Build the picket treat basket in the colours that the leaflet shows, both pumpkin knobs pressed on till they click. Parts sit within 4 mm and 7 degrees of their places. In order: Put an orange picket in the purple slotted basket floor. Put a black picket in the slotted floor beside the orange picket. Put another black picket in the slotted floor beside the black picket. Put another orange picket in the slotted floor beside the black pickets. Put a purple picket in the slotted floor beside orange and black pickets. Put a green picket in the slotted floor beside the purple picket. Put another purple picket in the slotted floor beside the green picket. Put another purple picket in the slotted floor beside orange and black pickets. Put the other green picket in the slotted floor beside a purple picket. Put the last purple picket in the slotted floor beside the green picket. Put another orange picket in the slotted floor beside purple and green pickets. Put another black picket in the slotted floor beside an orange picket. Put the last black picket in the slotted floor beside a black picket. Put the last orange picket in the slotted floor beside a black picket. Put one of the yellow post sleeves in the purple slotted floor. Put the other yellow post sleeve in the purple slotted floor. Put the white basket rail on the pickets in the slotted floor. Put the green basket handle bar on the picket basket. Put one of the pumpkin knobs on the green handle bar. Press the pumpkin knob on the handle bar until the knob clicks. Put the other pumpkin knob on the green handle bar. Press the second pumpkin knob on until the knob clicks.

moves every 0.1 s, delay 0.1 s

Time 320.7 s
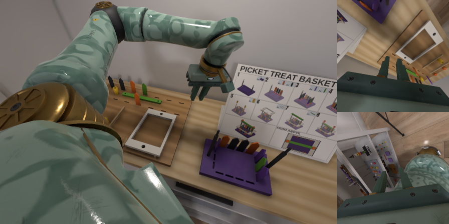C546 R562709183522575562463565434034e558598134 L522586351485597517403489480020e457529355 E554547

L466509537508482504500
L466510537508481504500
L466510537508482504500
L465510537508482504500
L465510537508482504500
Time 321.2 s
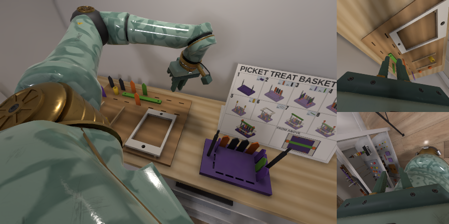C546 R562709183522575562463565434034e558598134 L504591370472594522416487448020e446532353 E554547

L466510536508482504500
L466510536508482504500
L466510536508482504500
L466510536508482505500
L466510536508482505500
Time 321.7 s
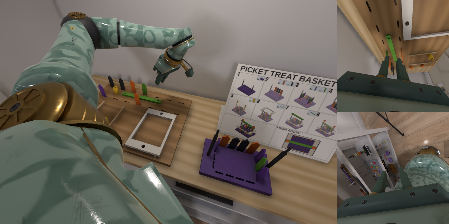C546 R562709183522575562463565434034e558598134 L486596389459588522438491422020e442535353 E554547

L466510536509482504500
L467511534508483504500
L473514529507486503500
L480517522505490502500
L488516513504494502500
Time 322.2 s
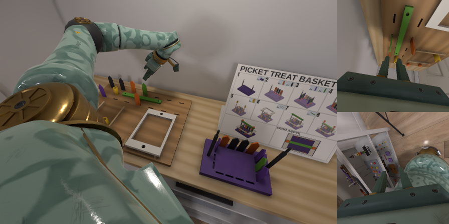C546 R562709183522575562463565434034e559598134 L470602405447583518464498407020e444538353 E554547

L494513506502497501500
L499509502
L500505500
L500502500
hold
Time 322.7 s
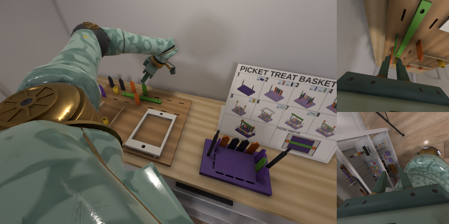C546 R562709183522575562463565434034e558598134 L468608408446582518468499405020e446540354 E554547

hold
hold
hold
L500510499
L500521499
L500526499
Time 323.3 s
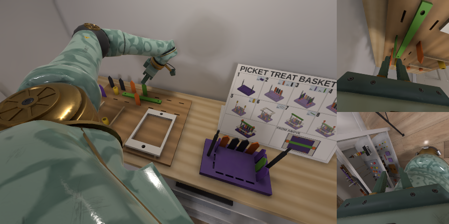C546 R562709183522575562463565434034e559598134 L468612408446582518468500405020e447541354 E554547

L500524499
L500514499
hold
L500500500
L499500500500501500480
hold
